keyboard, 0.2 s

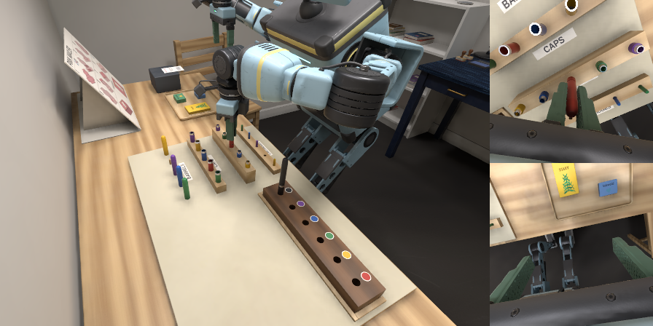R -72 288 1035, 0 100 0, -47 0 88, 110. L -29 435 669, -1 100 0, 28 0 96, 13. Base. Camera 534, 1 63 78, 100 -2 0

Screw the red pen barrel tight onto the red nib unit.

L> e3 x13
